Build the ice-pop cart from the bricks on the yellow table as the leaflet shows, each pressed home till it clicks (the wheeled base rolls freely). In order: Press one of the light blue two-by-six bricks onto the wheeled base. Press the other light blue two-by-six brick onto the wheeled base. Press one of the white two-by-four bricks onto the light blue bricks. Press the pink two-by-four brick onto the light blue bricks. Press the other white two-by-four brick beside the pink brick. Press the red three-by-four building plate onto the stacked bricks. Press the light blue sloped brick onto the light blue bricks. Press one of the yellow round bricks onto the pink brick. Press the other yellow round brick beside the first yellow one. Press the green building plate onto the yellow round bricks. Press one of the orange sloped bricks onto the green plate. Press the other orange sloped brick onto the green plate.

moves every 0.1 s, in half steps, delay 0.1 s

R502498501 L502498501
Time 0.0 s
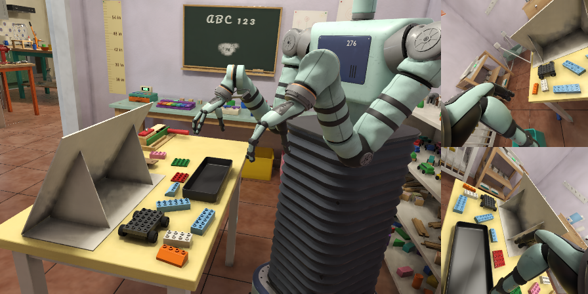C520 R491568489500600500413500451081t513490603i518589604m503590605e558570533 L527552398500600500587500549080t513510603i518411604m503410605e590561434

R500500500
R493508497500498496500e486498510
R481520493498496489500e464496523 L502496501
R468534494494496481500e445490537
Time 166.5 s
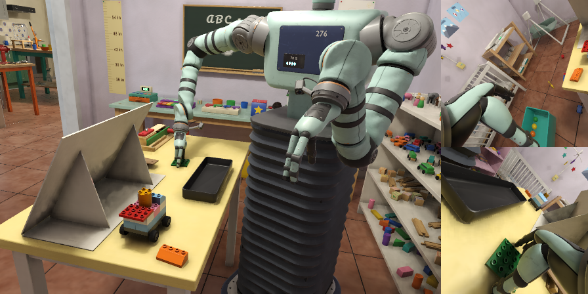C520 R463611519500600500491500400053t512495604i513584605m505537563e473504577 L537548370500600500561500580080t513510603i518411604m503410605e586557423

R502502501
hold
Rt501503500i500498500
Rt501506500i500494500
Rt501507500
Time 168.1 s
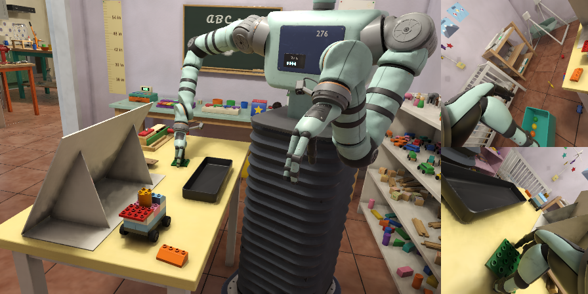C520 R463611518499600500491500400046t512499604i512579605m505537563e473504576 L537548369500600500561500580080t513510603i518411604m503410605e586557423

Rt501506501
Rt501511501i501490501m500500498
Rt501515501i501486501m500500497
hold
R501502503m500500497
R501502503m500500497
R502500501
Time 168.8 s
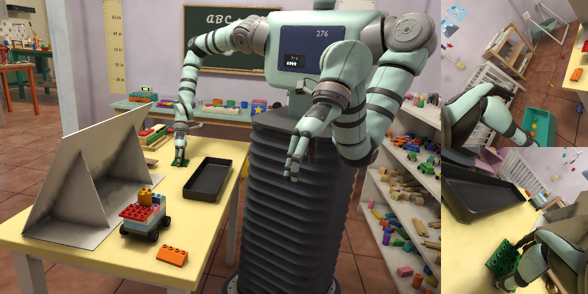C520 R463610519500600500491500400040t513503605i512576605m505537559e473503576 L537548370500600500561500580080t513510603i518411604m503410605e586557423

hold
Rt500510500i501489500m500500497
R502496501
R502492501
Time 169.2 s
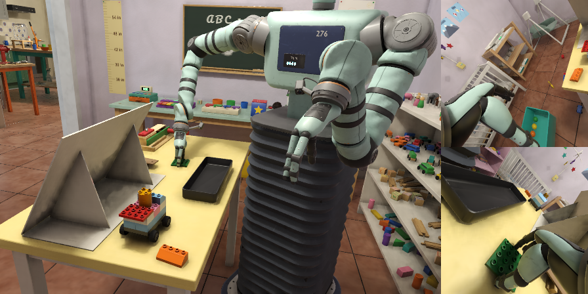C520 R463610519500600500491500400039t513504605i513575605m505537555e473503576 L537548370500600500561500580080t513510603i518411604m503410605e586557423

R502486501m500500498
R504482501
R504482501t500510499i500490499m500501498
R502482501t501510499i501490499
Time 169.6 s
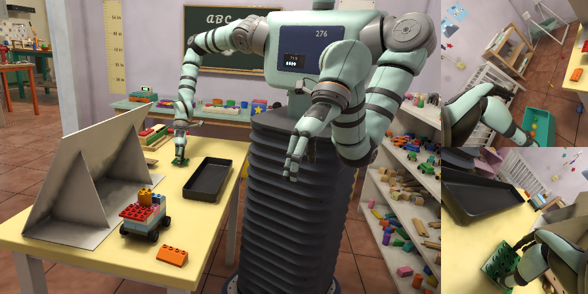C520 R463607519499600501491500400031t513510605i513569605m505537554e473500577 L536548370500600500561500580080t513510603i518411604m503410605e586557423

R502486501t501510499i501490499
Rt501512499i501489499
hold
Ri500489499
hold
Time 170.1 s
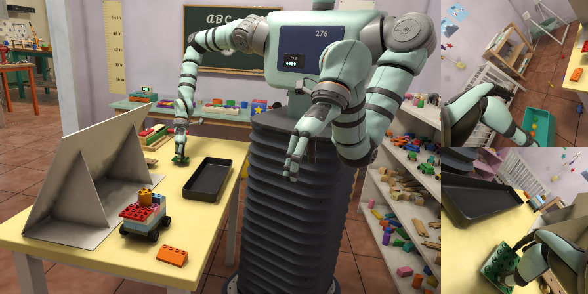C520 R463606519499600500491500400031t513510605i513568605m505538553e473499577 L536548370500600500561500580080t513510603i518411604m503410605e586557423

hold
hold
R502498501
hold
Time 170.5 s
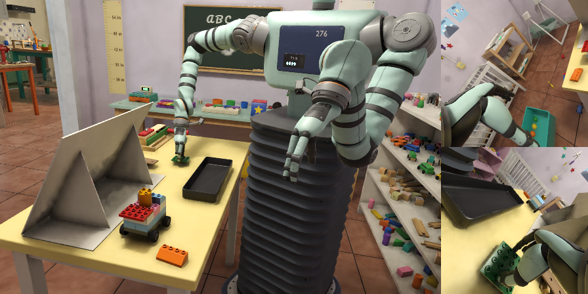C520 R463606519500600500491500400031t513509605i513568605m505538553e473499577 L537548370500600500561500580080t513510603i518411604m503410605e586557423

R502498501
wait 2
R503504499505500498500
R503508499511500498500
R501508498513500501500
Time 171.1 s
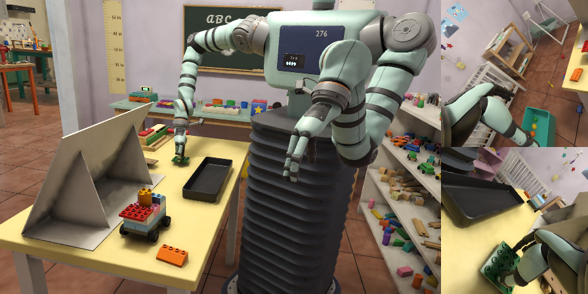C520 R463607519501600503491503400031t513509605i513568605m505538553e471500576 L537548370500600500561500580080t513510603i518411604m503410605e586557423

R500504500509500499500
R502500501504500500500
hold
hold
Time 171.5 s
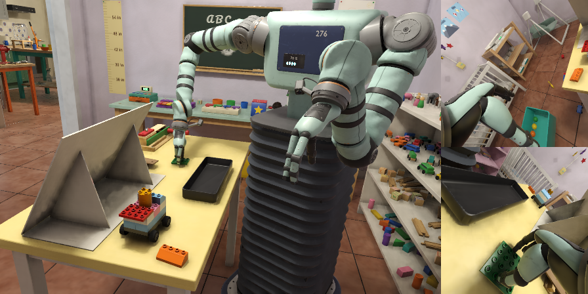C520 R462609519501600509491509401031t513509605i513568605m505538553e470500574 L536548369500600500561500580080t513510603i518411604m503410605e586557423

hold
Rt501510499i501491500m500500501
Rt500500501i500501501m500499504
Rt500489500i500512501m500499507
Rt500486500i500515500m500501506
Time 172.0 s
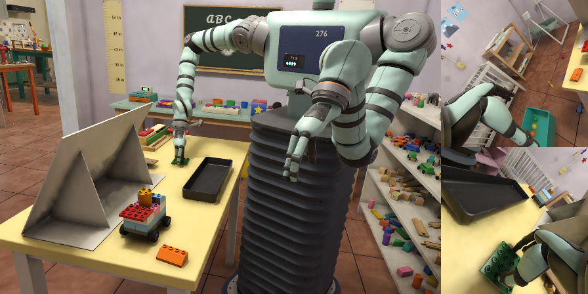C520 R462609519501600509491509401031t513509605i513569606m505537555e469500574 L536548370500600500561500580080t513510603i518411604m503410605e586557423

Rt500484499i500514499m500500505
Rt500491499i500506499m500500504
Rt500498499
Rt500501500
